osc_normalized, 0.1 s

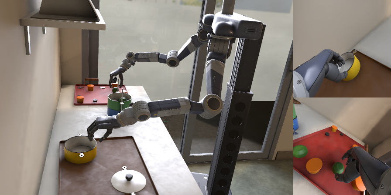R 646 -275 48, -3 25 -97, 89 44 8, 36, tips 15 12 124, 14 81 125, 7 43 74, -10 40 66, -21 40 59. L 591 495 87, 37 3 -93, -93 -7 -37, 24, tips 15 -27 124, 21 -67 126, 4 -66 125, -13 -67 122, -28 -69 109. Base. Camera 353 1508 706, 4 -93 -37, -99 -7 9

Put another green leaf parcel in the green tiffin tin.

[0.001, -0.002, -0.030, 0.000, 0.000, 0.000, 0.55, 0.000, 0.050, 0.000, 0.000, -0.050, 0.000, 0.000, 0.000, 0.000, 0.000, 0.000, 0.000, 0.000, 0.000, 0.000, 0.000, 0.000, 0.000, 0.000, 0.000, 0.000, 0.50, 0.000, 0.000, 0.000, 0.000, 0.000, 0.000, 0.000, 0.000, 0.000, 0.000, 0.000, 0.000, 0.000, 0.000, 0.000, 0.000, 0.000, 0.000]
